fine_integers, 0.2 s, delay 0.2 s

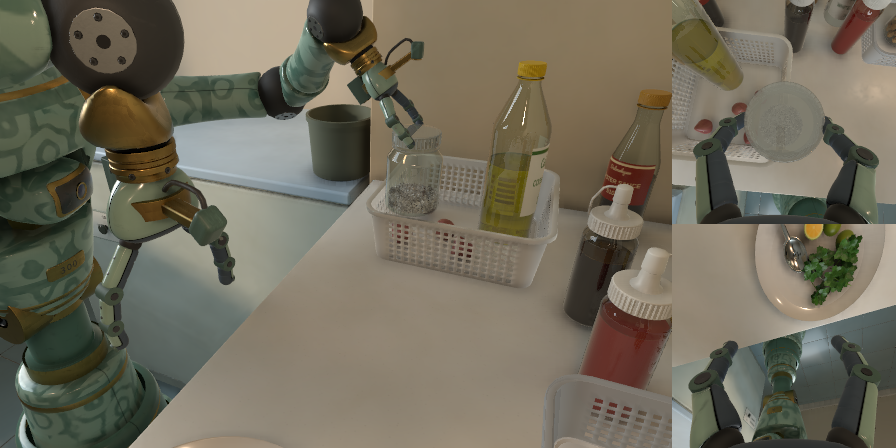R 450 -153 193, 0 0 -100, -24 -97 0, 75, tips 0 -43 96, 0 43 97. L 515 221 209, 61 3 -79, 5 -100 0, 53, tips 0 33 96, 0 -31 97. Camera 657 -338 392, -36 80 -48, 91 40 -2
44977,-15259,19308,31134,-3864,-24,7516,0,-4323,9645,0,4283,9659,51452,22057,20867,-29541,-751,-10090,5298,0,3271,9602,0,-3117,9674

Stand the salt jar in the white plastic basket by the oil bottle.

44974,-15219,19312,31127,-3864,-28,7538,0,-4316,9648,0,4351,9638,52407,32684,20878,-28922,-3003,-9939,3835,0,-553,8180,0,1798,6776
